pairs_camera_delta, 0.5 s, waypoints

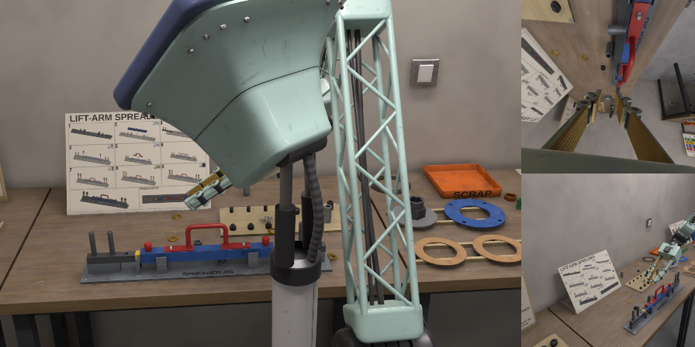R -156 56 1507, -80 54 25, 1 43 -90, 35. Base. Camera 869, 0 -91 -42

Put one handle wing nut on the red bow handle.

position x=-44 y=+82 z=-6 rotation rx=-1.3 ry=-8.5 rz=+8.2 grip=-10 | base forward=+0 left=+0 turn_left=+0.0
